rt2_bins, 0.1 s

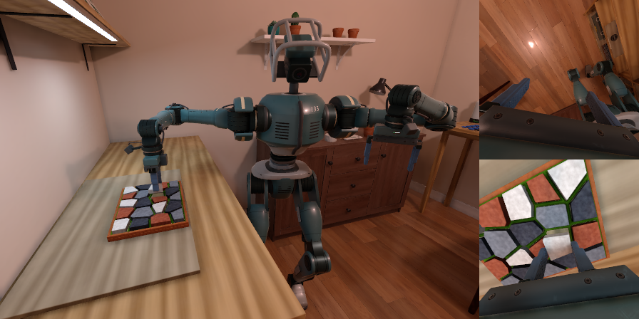R 219 -541 75, 0 -1 -100, -100 -8 0, 47. L 357 223 186, -1 0 -100, -50 -87 0, 110. Base. Camera 1005 -291 462, -93 6 -36, 7 100 -1

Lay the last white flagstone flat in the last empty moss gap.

0 128 128 127 128 128 128 165 128 128 128 128 128 128 0 128 128 128
